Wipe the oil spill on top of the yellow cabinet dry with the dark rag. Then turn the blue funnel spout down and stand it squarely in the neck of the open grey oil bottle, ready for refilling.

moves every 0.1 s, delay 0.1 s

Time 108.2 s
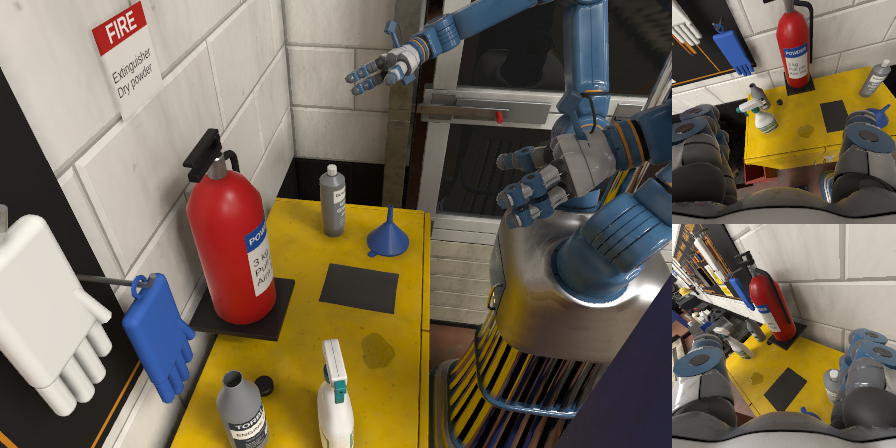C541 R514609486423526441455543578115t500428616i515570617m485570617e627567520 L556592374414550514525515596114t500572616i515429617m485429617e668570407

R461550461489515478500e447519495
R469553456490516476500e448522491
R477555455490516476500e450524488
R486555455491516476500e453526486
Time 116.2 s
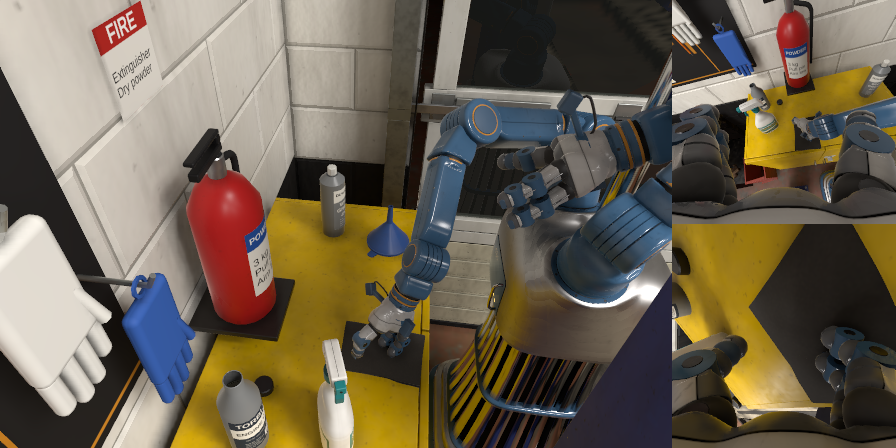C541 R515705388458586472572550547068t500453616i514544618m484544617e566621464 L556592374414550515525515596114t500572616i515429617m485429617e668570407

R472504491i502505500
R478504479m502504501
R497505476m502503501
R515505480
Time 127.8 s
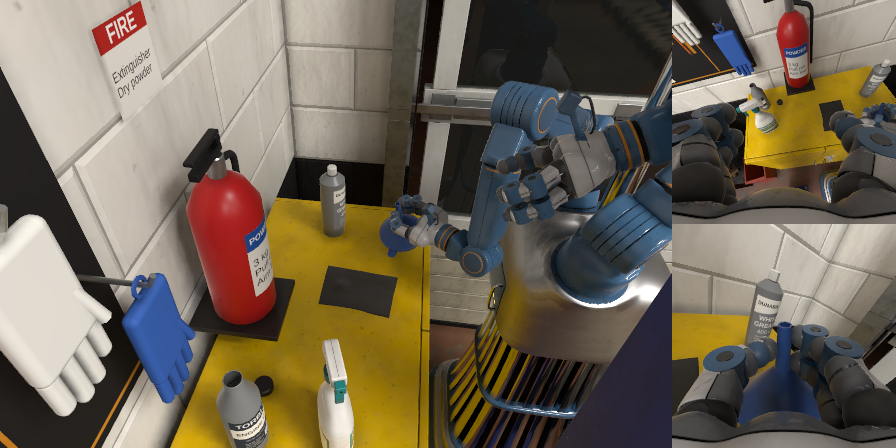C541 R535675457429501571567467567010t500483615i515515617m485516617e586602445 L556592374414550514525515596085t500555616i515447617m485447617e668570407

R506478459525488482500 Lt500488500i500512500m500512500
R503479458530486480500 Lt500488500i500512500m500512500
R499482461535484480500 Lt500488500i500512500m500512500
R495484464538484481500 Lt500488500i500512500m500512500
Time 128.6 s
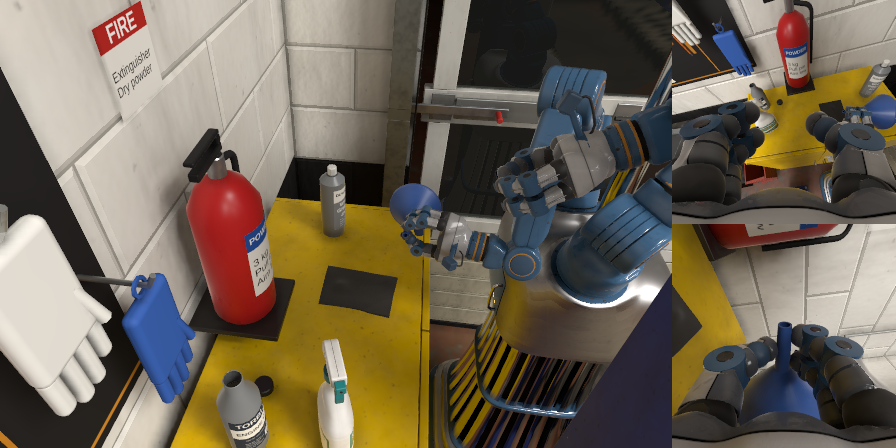C541 R535659425407496536509401514010t500483615i515515617m485516617e601593438 L556592374414550514525515596041t500532616i515468617m485468617e668570407

R481495472544484493500 Lt500502501i500499501m500499501
R478497472544485496500 Lt500497499i500503499m500503499
R473500472544485498500 Lt500490496i500508497m500508497
R467502472543485500500 Lt500499500i500501500m500501500
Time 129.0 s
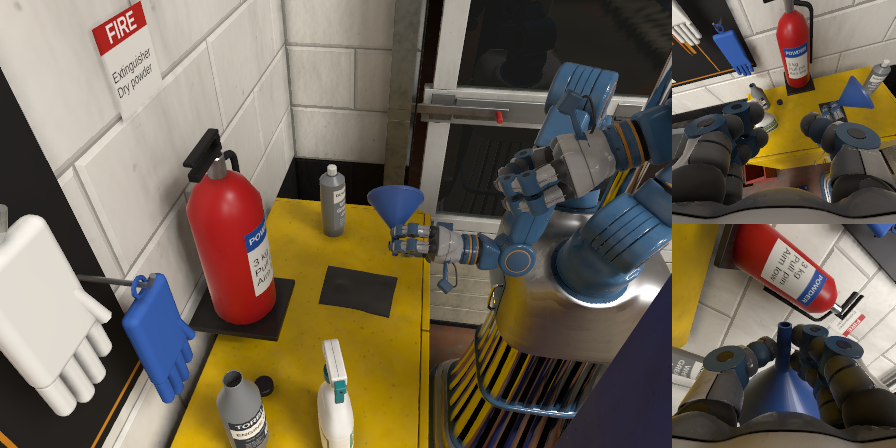C541 R526656411400495507500417444010t500483615i515515617m485516617e604592437 L556592374414550514525515596032t500527615i515473617m485473617e668570407

R462504474539486503500 Lt500504502i500498502m500498502
R460507477535487505500 Li500496502m500496502
R460509479532489506500
R462508481528490506500
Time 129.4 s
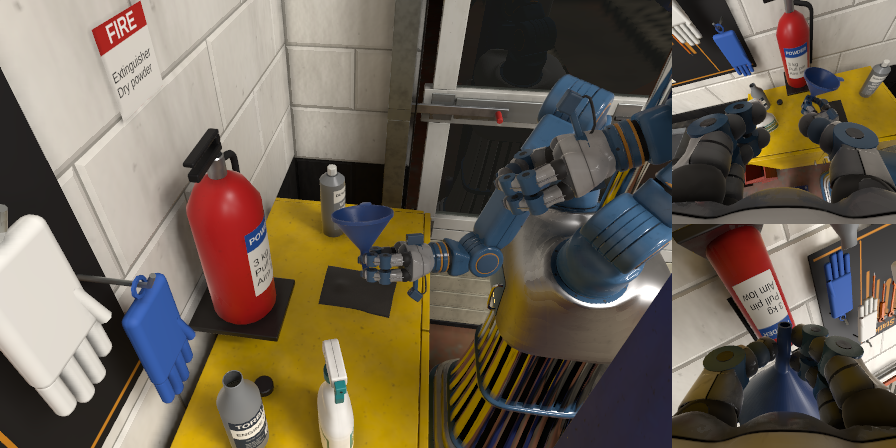C541 R510658399402495483518464408010t500483615i516515617m485516617e601598434 L556592374414550514525515596030t500527615i515474617m485474617e668570407

R470506486522492504500
R480504492515495502500
R491502497507497501500
hold
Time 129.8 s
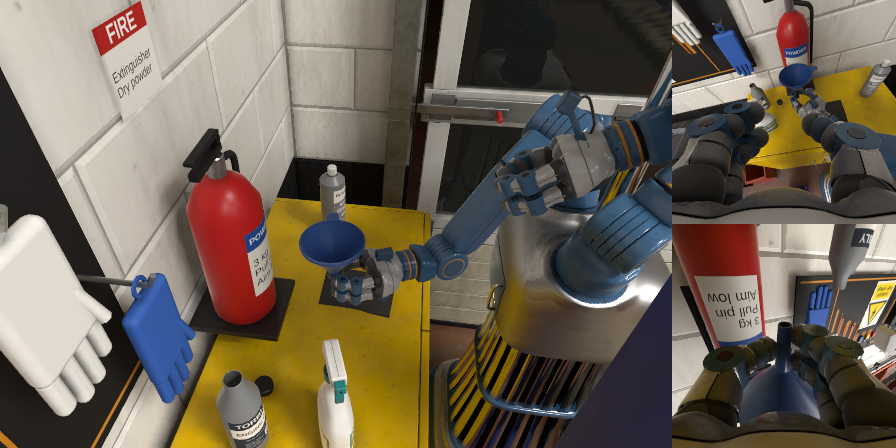C541 R497660392404496471529496404010t500483615i516515617m485516617e596606431 L556592374414550514525515596033t500529616i515473617m485473617e668570407

hold
R499500500
Ri499480485
hold
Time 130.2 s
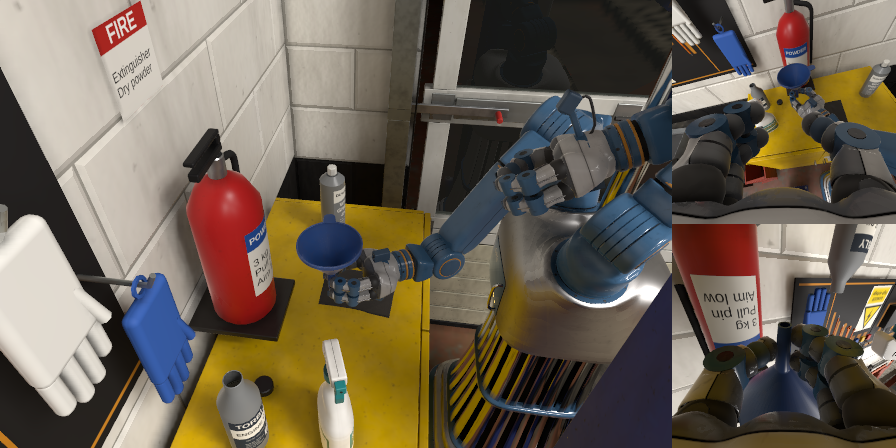C541 R496661392405497469531500405010t500483615i516515617m485516617e596606432 L556592374414550514525515596033t500529616i515473617m485473617e668570407

hold
L500501501498501499500
L497503503494505498500
L493507506489510496500
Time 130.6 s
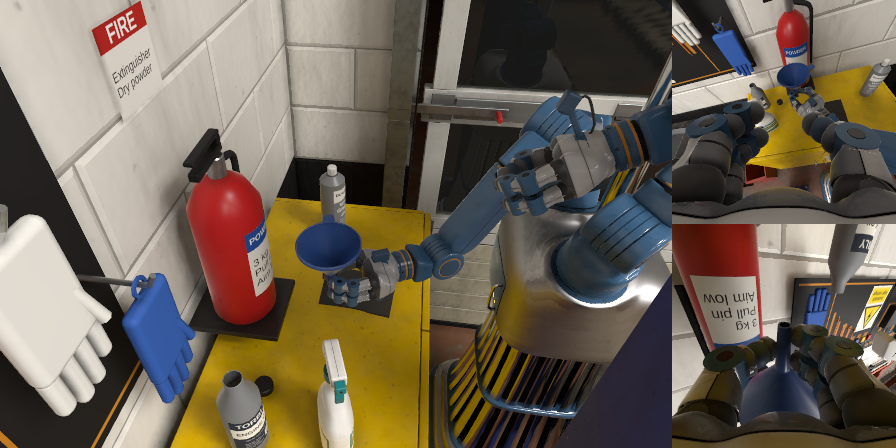C541 R496661392405497469531500405010t500483615i515514617m485516617e596607432 L556592374415550514525515596033t500529616i515473617m485473617e668570407

L490512509483516493500e487492490
L488516512477521492500e482491488
L486519515472527491500e479491485
L485521516469533490500e474490481
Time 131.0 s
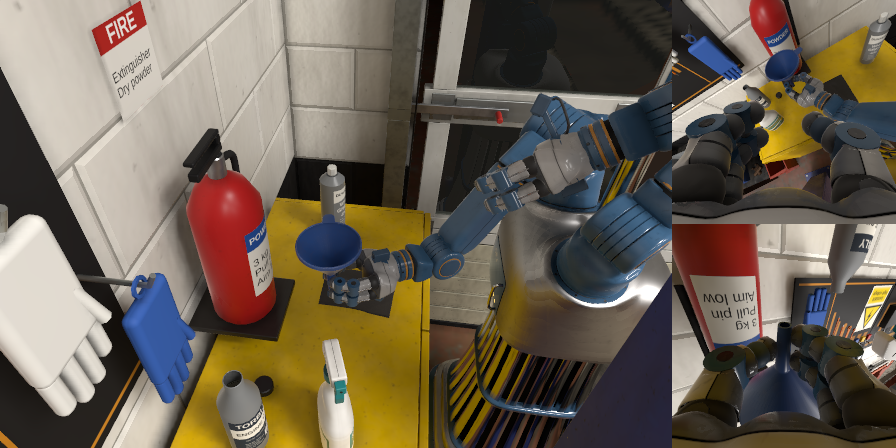C541 R496661392405497469531500405010t500483615i515514617m485516617e596606432 L552597378424562519548535580033t500529616i515473617m485473617e662567402

L484523516467539490500e469490479
R500500500 L483524516465544490500e466492477
L483523516465549491500e463494476
L482520515466553492500e460496477
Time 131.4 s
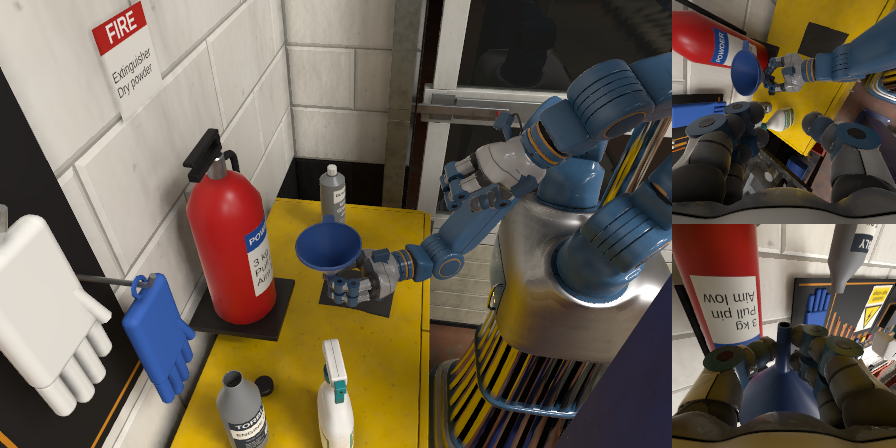C541 R496661392405497469531500405010t500483615i515514617m485516617e596606432 L546606384443580521582551526033t500529616i515473617m485473617e649563393

L481518513466555493500e458499478
L478516512468556494500e457502478
L476512511470557494500e455504479
L474509511472556495500e456507482
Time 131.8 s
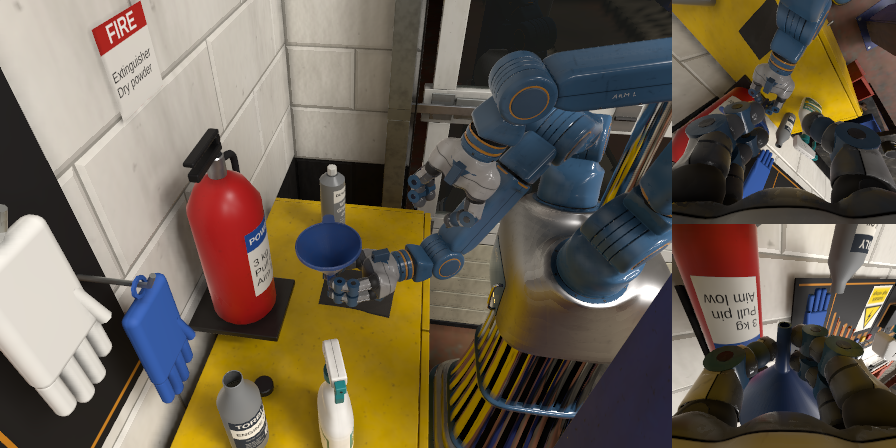C541 R496661392405497469531500405010t500483615i515514617m485516617e596607432 L536616391469595508561526425033t500529616i515473617m485473617e630563383

L472506511475554497500
L471503511477550497500
L472500512479546498500
L473499511482541499500e467513490
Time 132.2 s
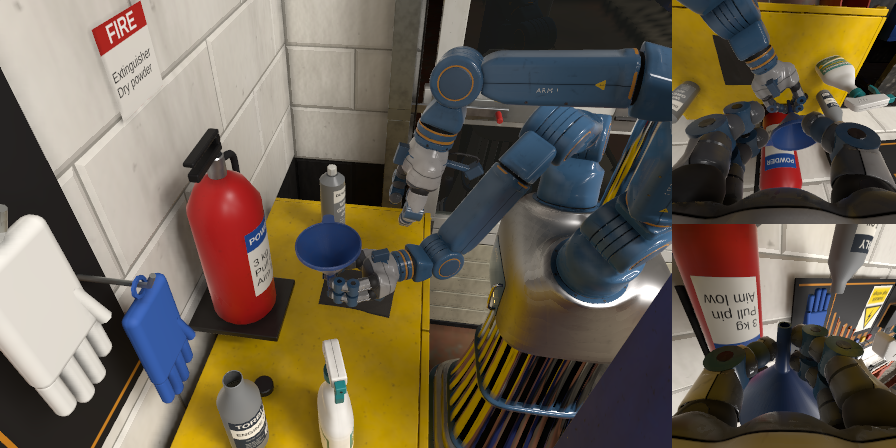C541 R496661392405497469531500405010t500483615i515514617m485516617e596606432 L523619396475597492484488402033t500529616i515473617m485473617e610567376

L475498510484536500500e470514490
Rm499481487 L478498508486530500500e474513493
L481497507489525500500e478512496
L485497506491519500500e483510497
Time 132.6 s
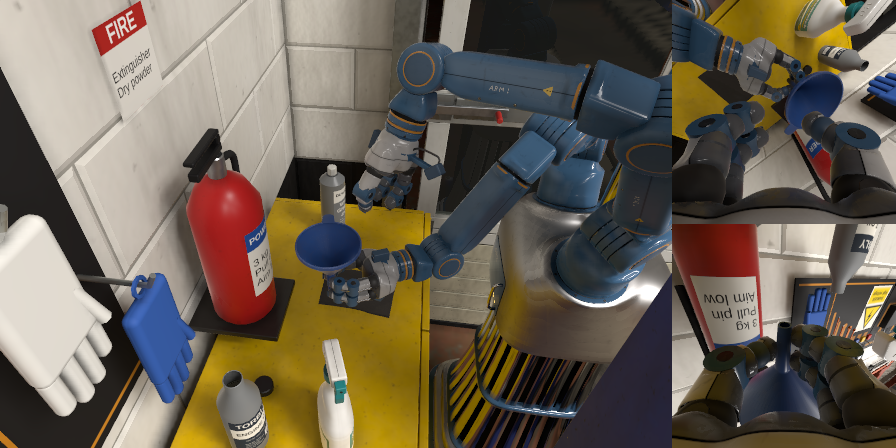C541 R495661392405497469531500405010t500483615i515514617m485516617e596606432 L512618401469594483435467432033t500529616i515473617m485473617e596573373

L489498504493513500500e488507498
L494499503496508501500e493504499
L498499501e498502499
L500499500500501500500
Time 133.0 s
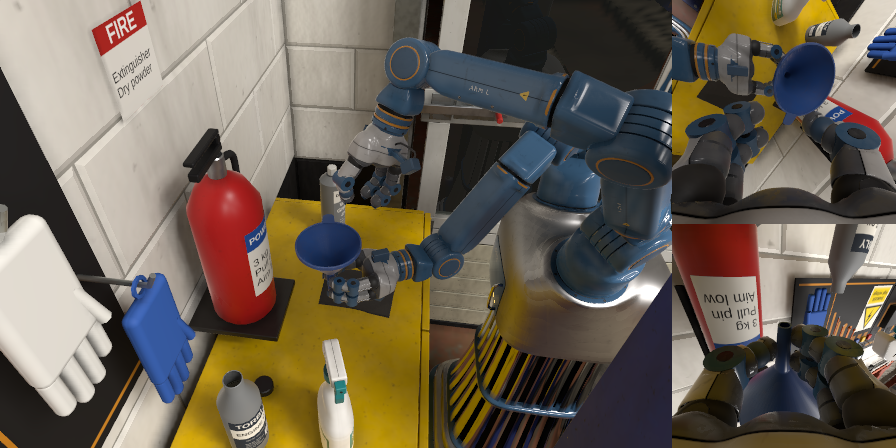C541 R495661392405497469531500405010t500483615i515514617m485516617e596606432 L507618403465592481422460452033t500529616i515473617m485473617e591576372

hold
hold
L504511499
L508521497499500500500
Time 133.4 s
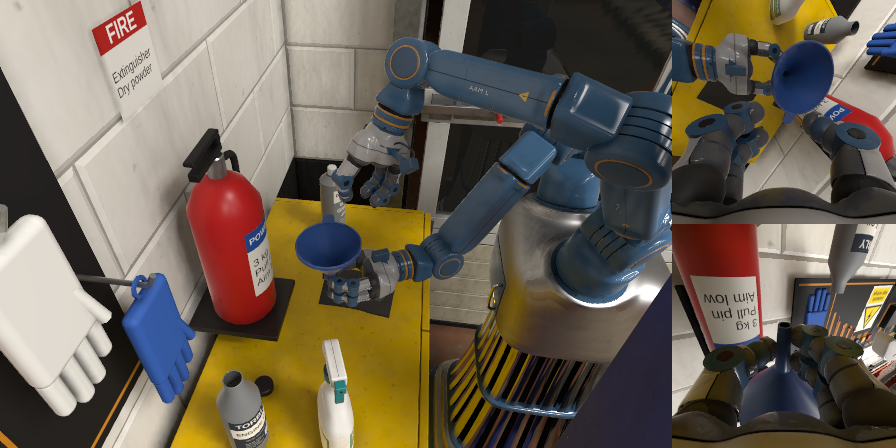C541 R495661392405497469531500405010t500483615i515514617m485516617e596607432 L506617403465592481421460453033t500529616i515473617m485473617e590576372

L506527494
L501529493499500500500
L496526494
L492521494
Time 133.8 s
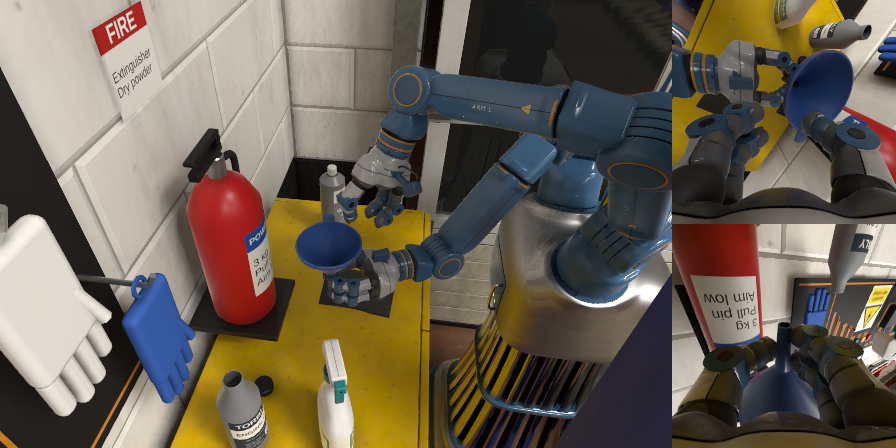C541 R496661392405497469531500405010t500483615i515514617m485516617e596607432 L508627401465591480421460453033t500529616i515473617m485473617e592576370

L492517495
L494513496
L497507498
Rt500519487
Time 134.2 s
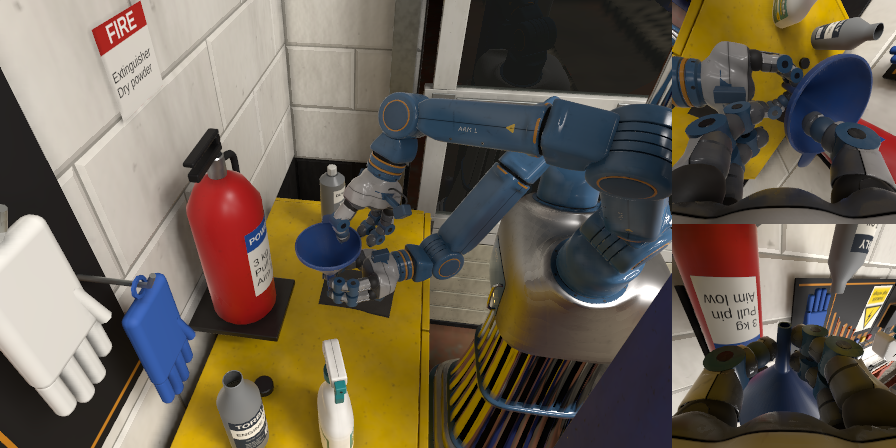C541 R495661392405497469531500405010t500483615i515514617m485516617e596607432 L505637399465591480421460453033t500529616i515473617m485473617e589579369

hold
hold
hold
Lt500497500i500502500m500502500
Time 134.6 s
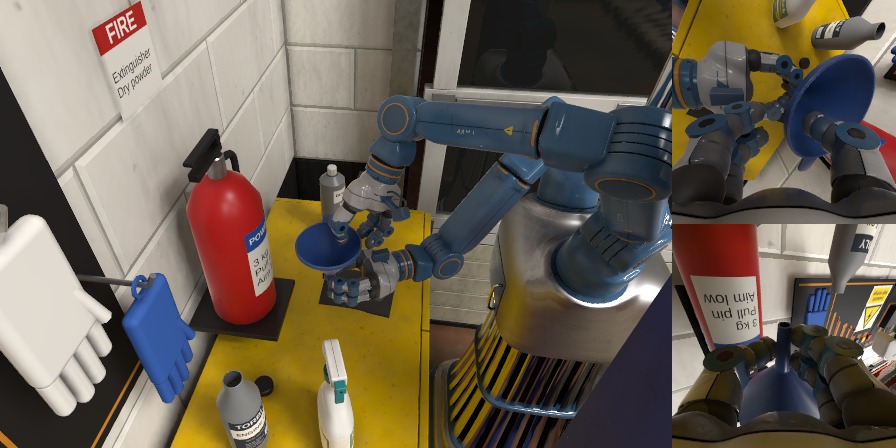C541 R496661392405497469531500405010t500483615i515514617m485516617e596607432 L505637399465591480421460453033t500529616i515473617m485473617e589579368

Lt500495500i500505500m500505500
hold
Lt500495500i500505500m500505500
Lt500495500i500505500m500505500
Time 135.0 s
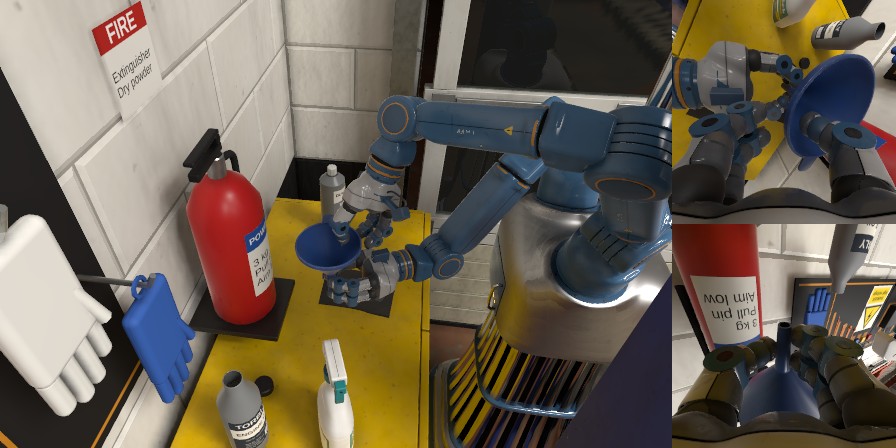C541 R495661392405497469531500405010t500483615i515514617m485516617e596607432 L505637399465591480421459453027t500525616i515476617m485476617e589579368

Lt500495500i500505500m500505500
Lt500495500i500505500m500505500
Lt500495500i500505500m500505500
Lt500495500i500505500m500505500
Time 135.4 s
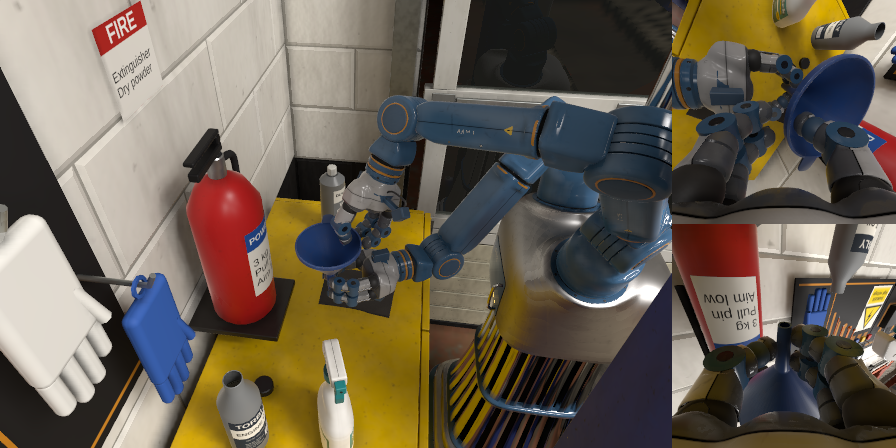C541 R495661392405497469531500405010t500483615i515514617m485516617e596607432 L505637399465591480421459453017t500520616i515481618m485481618e589579368

Lt500495500i500506500m500505500
Lt500495500i500507503m500507503
Lt500495500i500507502m500507502
Ri499479484 Lt500494500i500508500m500508500
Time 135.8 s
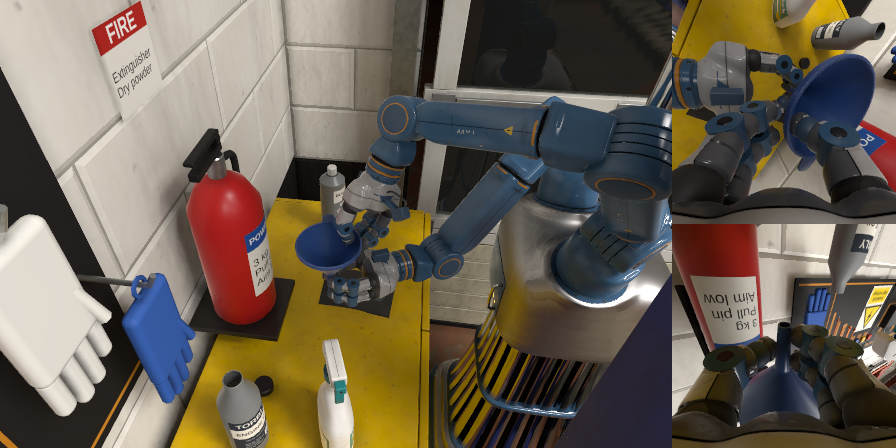C541 R495661392405497469531500405010t500483615i515514617m485516617e596607432 L505637399465591480421459453007t500515616i515485619m485485619e589579368

hold
Lt500495496i500507496m500507496
Lt500488490i500513492m500513492
Lt500481482i500519486m500518486
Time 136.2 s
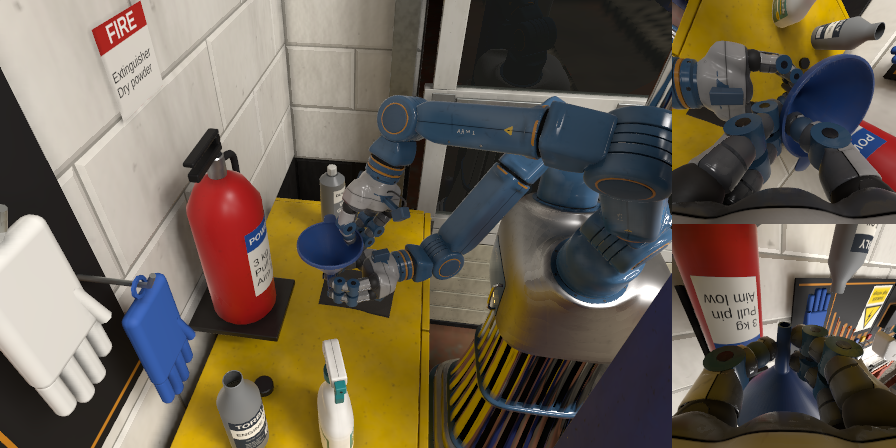C541 R496661392405497469531500405010t500483615i515514617m485516617e596607432 L505637399465591480421459453000t500511616i515491620m485491620e589579368

Lt500481482i500519486m500518486
Li500519487m500519487
Lt500482484m500519488
hold
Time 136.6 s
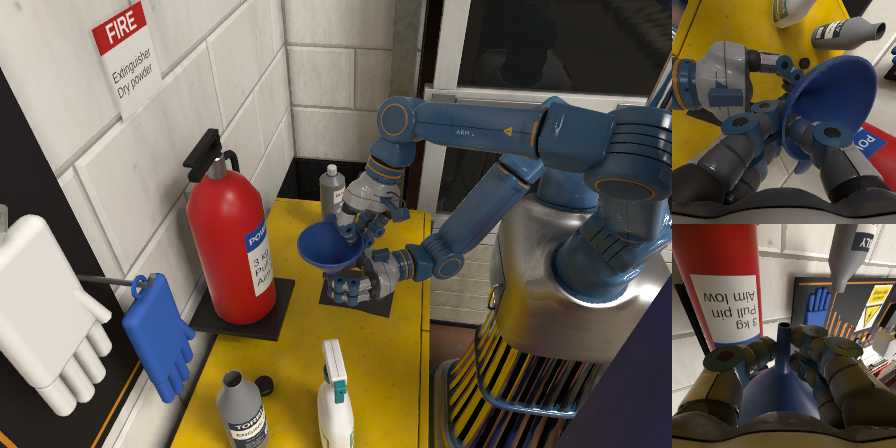C541 R496661392405497469531500405010t500483615i515514617m484516617e596606432 L505638398465591480421460453000t500509614i515493619m485493618e589579368

Rt500515491i500483489m500486491
Rt500505498i500494497m500495498
Rt500499500i500501500m500501500
Rt500499500m500501500
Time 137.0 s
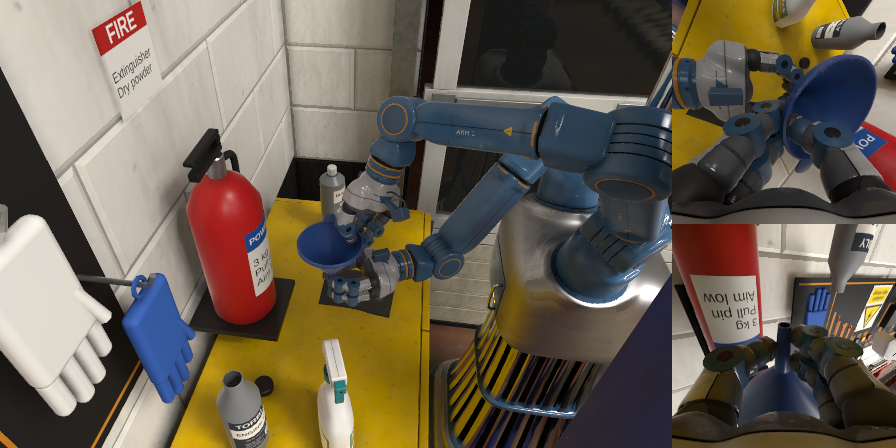C541 R496661392405497469531500405010t500482615i515515618m484516617e596606432 L504638399465591480421460453000t500510614i515494619m484494619e589579368

Rt500498499i500501499m500501499
Rt500498499i500502499m500502499
Rt500494500i500507500m500506500
Rt500488500i501514499m501512500
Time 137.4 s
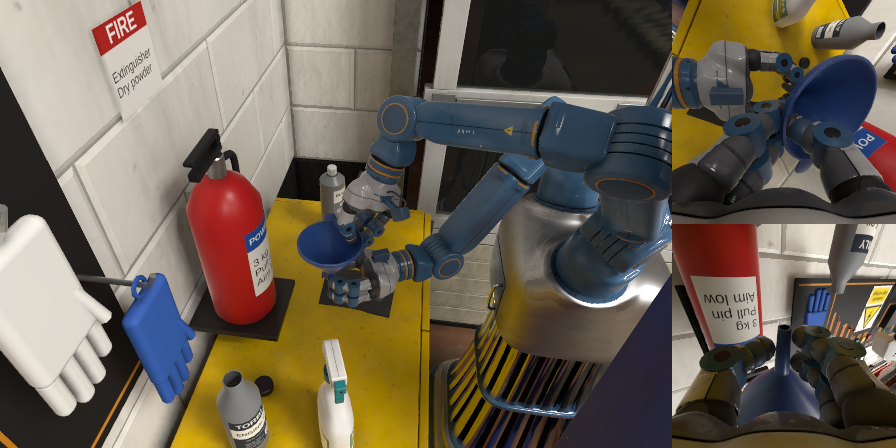C541 R496661392405497469531500405015t500480615i514517617m484518617e596607432 L505637399465591480421460453000t500509614i515494619m484494619e589579368

Rt500491501i501511500m501510501
hold
hold
Ri500501500m500501500
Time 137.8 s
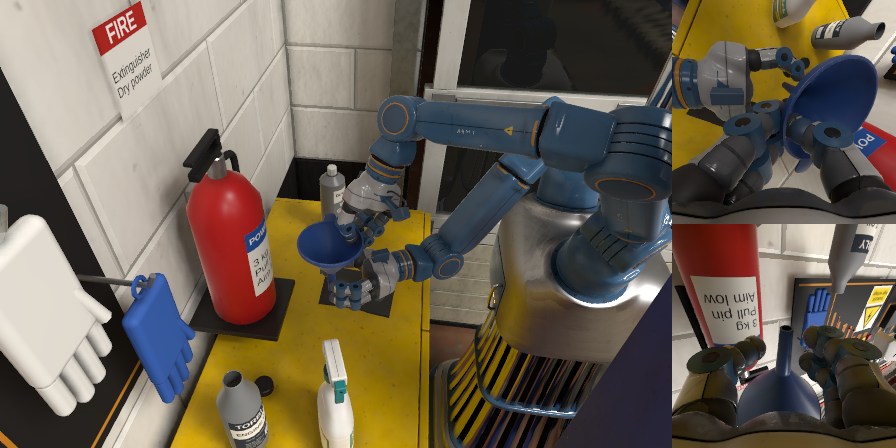C541 R495661392405497469531500405034t500471616i515527617m485527617e596607432 L505637399465591480421460453000t500509614i515494619m484494619e589579368

R502499501 Li499518487m501519487
R510500503
R519501506 L500497500
R526502510 L501487500
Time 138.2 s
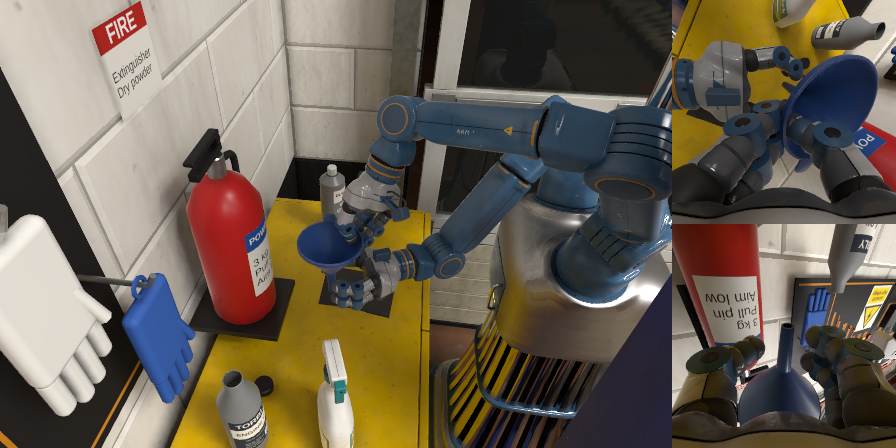C541 R497661393405497469531500405036t500470616i515528617m485528617e596606431 L504637399465591480421460453000t500510614i515494619m484494619e589579368

R528502513 L501476499500499501500
R519497519 L498470490500494502500
R506494524 L493471478501488503500
R498494521 L484482469501486503500
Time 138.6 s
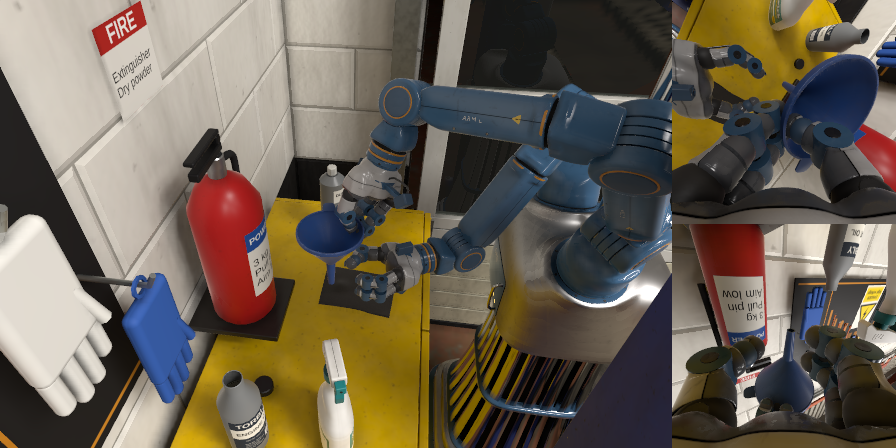C541 R508661399405497469531500405036t500470616i515528617m485528617e601600432 L504628397465591478424458450000t500510614i515494619m484494619e590577370

R496495514 L476493463501487503500
R497498506 L470500462501491502500
R499499501 L467503464500494501500e474522494
L466505466500495501500e471525496
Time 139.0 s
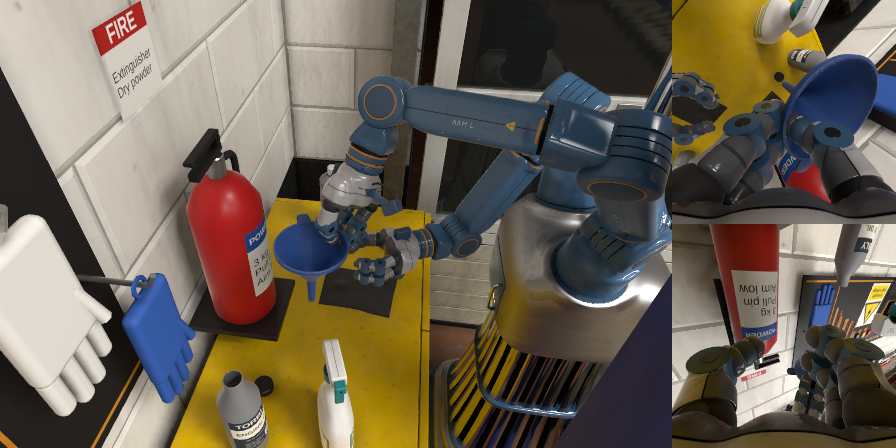C541 R507659405405497469531500405036t500470616i515528617m485528617e600597435 L494624382466590474436457436000t500510614i515494619m484494619e585581369

L466505466500496502500
L465505467499496502500
L466504467499496502500
L472503473500497502500
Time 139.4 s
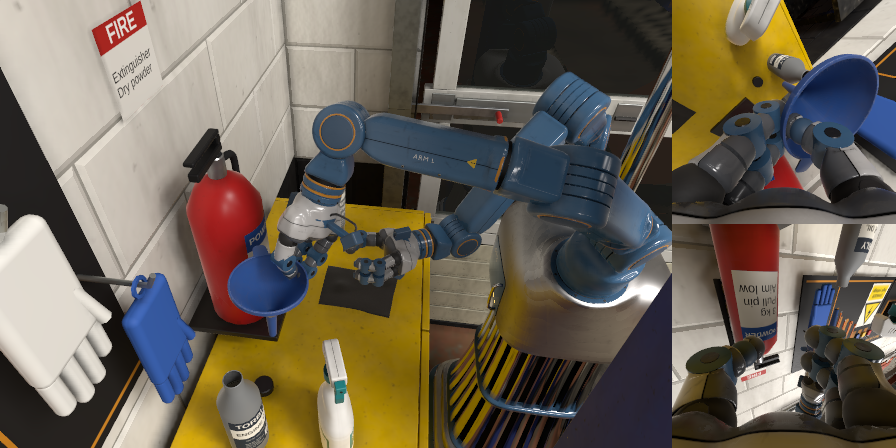C541 R507659405405497469531500405036t500470616i515528617m485528617e600597435 L478626367467590472441457432000t500510614i515494619m484494619e571593369

L479503479500497501500
L482502482499498501500
L488506488499498501500
L494512495
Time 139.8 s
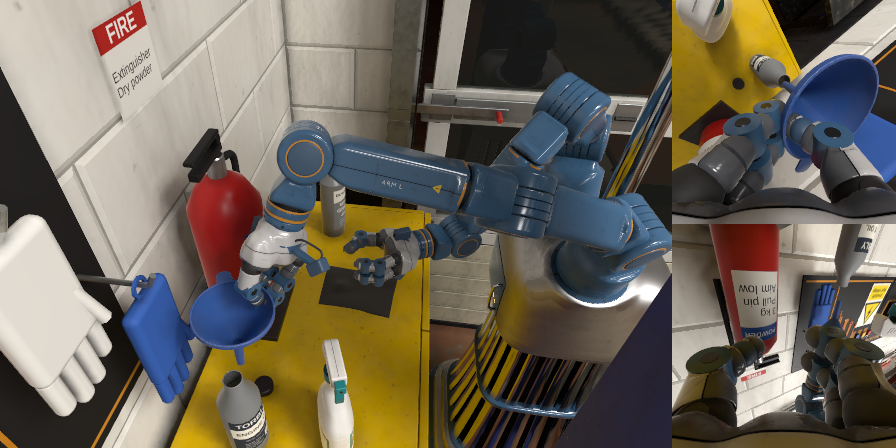C541 R507659405405497469531500405036t500470616i515528617m485528617e600597435 L468628356467590471444456429000t500510614i515494619m484494619e558605379

L498509497t500482484i498518487m502519486
hold
hold
hold
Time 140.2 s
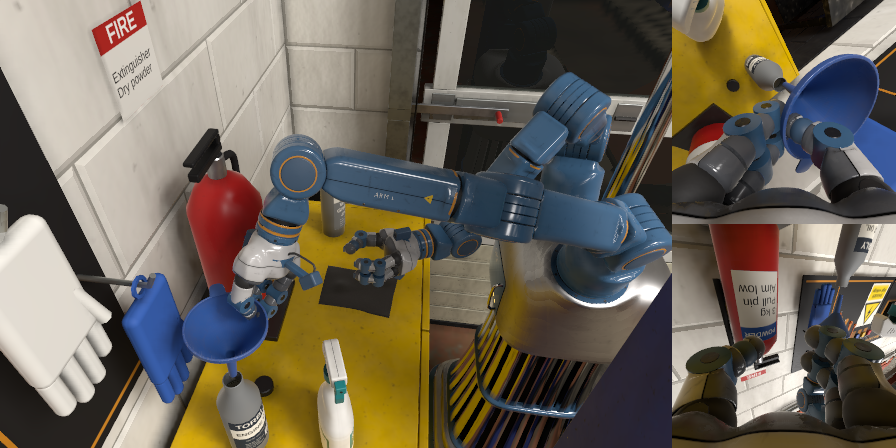C541 R507659405405497469531500405036t500470616i515528617m485528617e600597435 L466632354467589470446456429000t500510614i515494619m485494619e557607379

L497508500501500499500
L495516500503500498500
L495520501
L497522502
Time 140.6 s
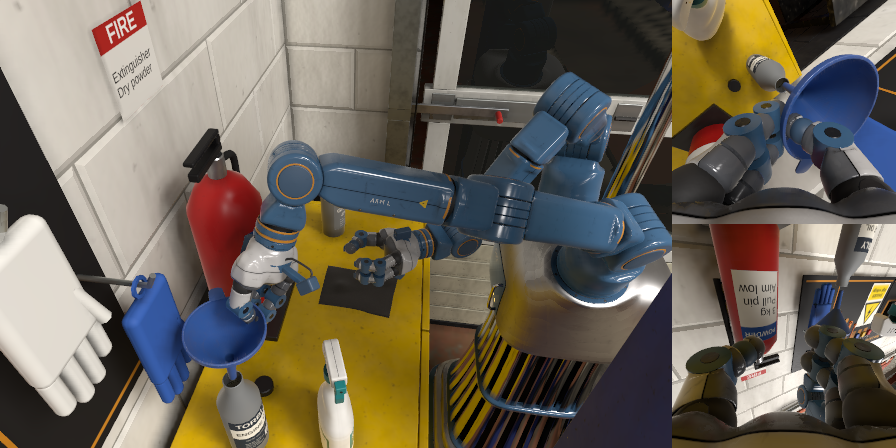C541 R507659405405497469531500405036t500470616i515528617m485528617e600597435 L465635355468591472445458428000t500510614i515494619m485494619e554611382

R501499500 L499522500500500499500
L499521500
L498517502499501499500
L498513501499500498500
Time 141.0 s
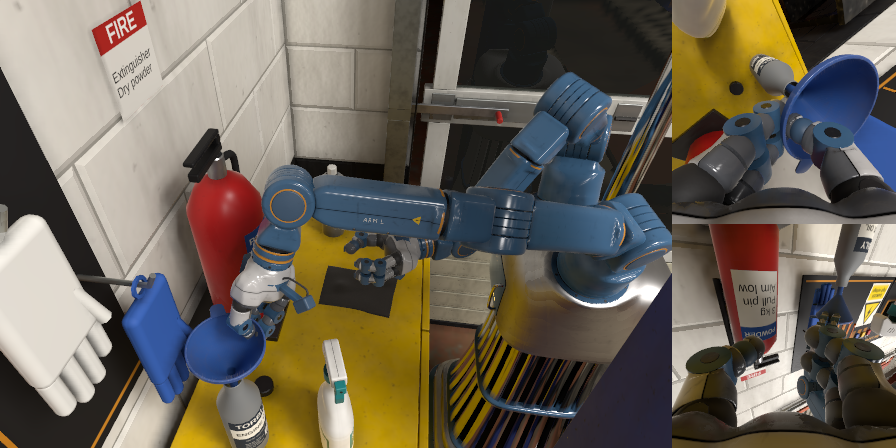C541 R507659405405497469531500405036t500470616i515528617m485528617e600597435 L464645355469591472444459428000t500510614i515494619m485494619e555613377

L498510500499500497500
L499509501499500497500
hold
L500501500
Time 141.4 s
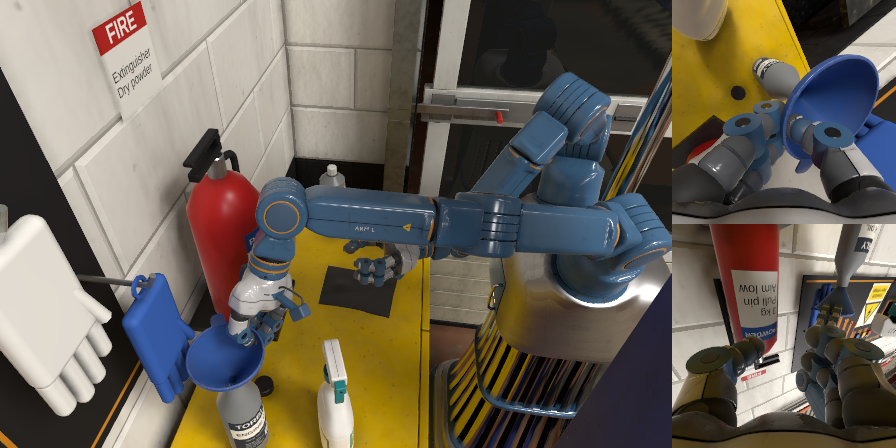C541 R507659405405497469531500405036t500470616i515528617m485528617e600597435 L463650355472592471443460428000t500510614i515494619m485494619e552617381

hold
hold
Lt500486489i499514491m502515490
Lt500495497i500505497m501505497
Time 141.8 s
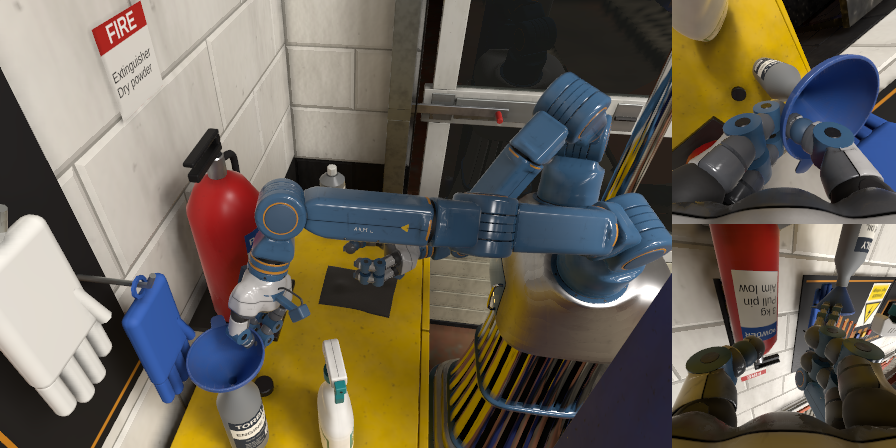C541 R507659405405497469531500405036t500470616i515528617m485528617e600597435 L463651355473592471442460428000t500510614i515494619m485494619e552618381

Lt500501500i500499499m500500499
Lt500501500i500497497m500496499
Lt500502499i500496498m500497497
Lt500502499i500497497m500495498
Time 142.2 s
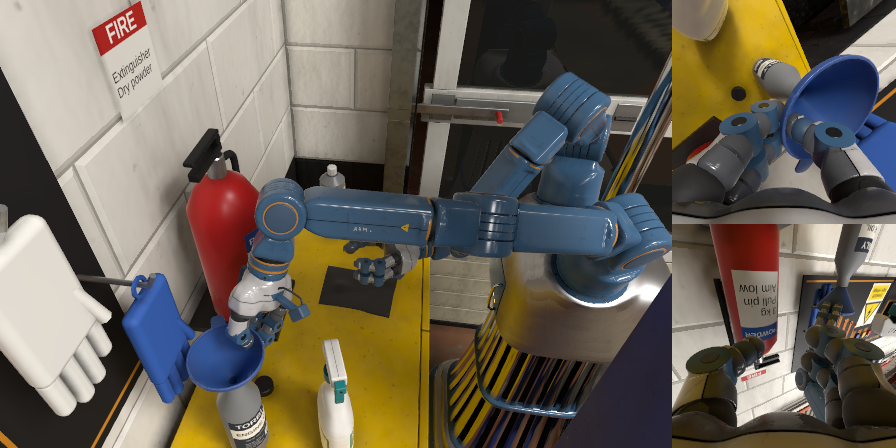C541 R507659405405497469531500405036t500470616i515528617m485528617e600597435 L463651355473592471442460428000t500511615i516492618m484492619e552617381

Lt500506500i500491500m500493498
Lt500514501i500486500m500485500
Li500487501
Lt500509501
